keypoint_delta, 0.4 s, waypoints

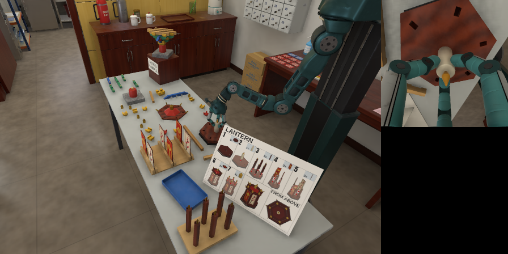R 169 809 1044, 1 100 0, 97 -1 23, 21, tips 0 -16 152, 17 10 152, -18 10 151. Base. Camera 896, 1 62 78, 100 -2 0

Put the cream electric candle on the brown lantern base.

R500495500495500499506499501t500497500i502502500m498502500
